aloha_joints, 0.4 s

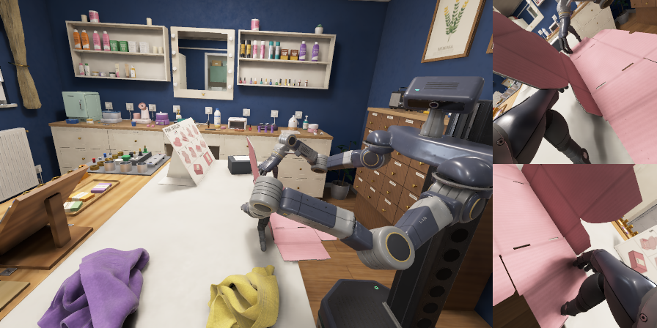R joints 48 69 -58 88 70 -82 -7, 556 -214 816, 1 1 -100, 81 58 1, 81, tips 11 -3 124, 22 92 126, 5 94 125, -12 96 122, -27 96 106. L joints 25 79 -43 40 88 -98 -70, 616 185 828, 1 -11 -99, -12 99 -11, 96, tips 15 37 106, 21 -130 107, 4 -130 108, -13 -131 105, -31 -124 85. Torso joints 361. Base. Camera 667 796 1251, 0 -95 -32, -100 -1 5
[0.442, 1.386, -0.756, 0.704, 1.542, -1.706, -1.223, 1.00, 0.015, 0.037, 0.106, 0.021, -0.130, 0.107, 0.004, -0.130, 0.108, -0.013, -0.131, 0.105, -0.031, -0.124, 0.085, 0.845, 1.212, -1.004, 1.543, 1.228, -1.431, -0.128, 0.85, 0.011, -0.003, 0.124, 0.022, 0.092, 0.126, 0.005, 0.094, 0.125, -0.012, 0.096, 0.122, -0.027, 0.096, 0.106, 0.361, 0.000, 0.000, 0.000]

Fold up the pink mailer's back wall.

[0.651, 1.343, -0.758, 0.978, 1.471, -1.705, -0.962, 1.00, 0.015, 0.036, 0.106, 0.021, -0.130, 0.107, 0.004, -0.130, 0.108, -0.013, -0.131, 0.105, -0.030, -0.124, 0.084, 0.849, 1.181, -1.035, 1.537, 1.198, -1.419, -0.129, 0.85, 0.015, -0.002, 0.125, 0.021, 0.095, 0.126, 0.004, 0.095, 0.126, -0.012, 0.096, 0.122, -0.028, 0.098, 0.106, 0.359, 0.000, 0.000, 0.001]
